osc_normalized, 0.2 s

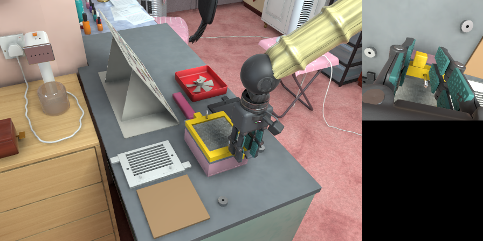R 612 -140 111, 1 1 -100, 37 93 1, 35. Base. Camera 331 394 705, 52 -55 -65, -71 -70 2

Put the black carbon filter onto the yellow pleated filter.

[0.001, -0.011, 0.170, 0.000, 0.000, 0.000, 0.37, 0.000, 0.000, 0.000]
